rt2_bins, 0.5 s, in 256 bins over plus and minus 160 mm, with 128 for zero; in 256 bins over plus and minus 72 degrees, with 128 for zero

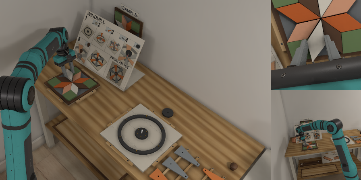R 554 516 49, 5 -24 -97, -98 -19 0, 37. Camera 74 -638 1176, 45 54 -71, 81 -59 7

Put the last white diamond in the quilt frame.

0 129 127 123 128 128 127 184
